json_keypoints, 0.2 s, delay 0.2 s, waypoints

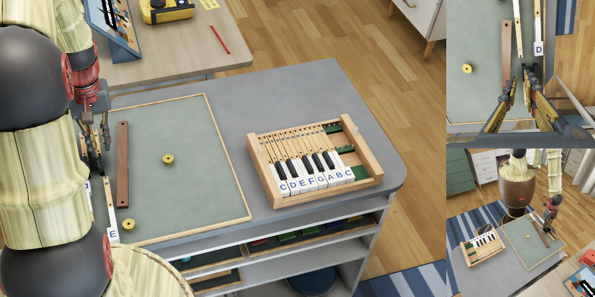R 560 106 816, -1 -1 -100, -25 97 0, 17. Base. Camera -278 -197 1754, 66 1 -75, 2 -100 1
{"arm": {"points": [560.4, 106.5, 936.0, 564.1, 88.1, 816.1, 555.1, 123.7, 816.0]}, "base": [0.0, 0.0, 0.000]}

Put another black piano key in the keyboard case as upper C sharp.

{"arm": {"points": [560.9, 111.2, 902.8, 565.1, 94.2, 782.7, 554.9, 129.4, 783.0]}}
